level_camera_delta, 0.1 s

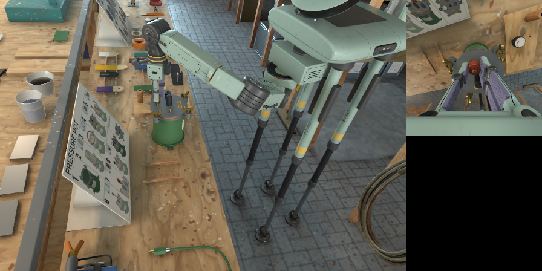R -106 669 934, 1 100 0, 7 0 100, 23. Base. Camera 879, 7 67 73, 100 -10 0

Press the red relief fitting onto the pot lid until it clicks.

R500506500500500500477
